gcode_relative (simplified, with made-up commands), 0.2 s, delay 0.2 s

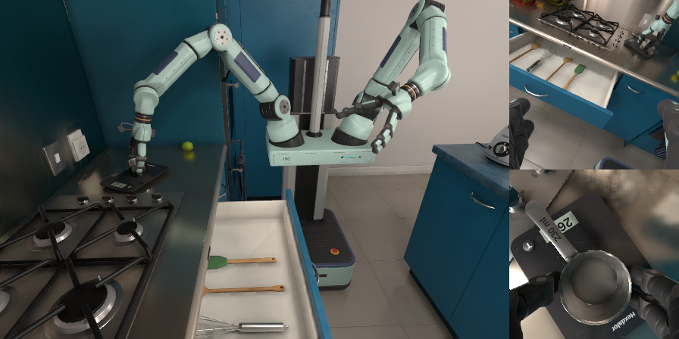R 358 -806 214, 14 -27 -95, -89 -46 0, 73, tips 0 -49 177, 15 47 178, -15 47 178. L 504 7 390, 15 -81 -57, -88 -37 30, 152, tips 0 92 177, 15 -91 178, -15 -91 178. Camera 1334 -354 681, -89 2 -46, 3 100 -2

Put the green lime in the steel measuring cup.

T1 G91 G1 X0.0 Y0.0 Z0.0 A0.0 B0.0 C0.0 S93.2
T1 M100 (thumb) 0.0 -0.9 0.0
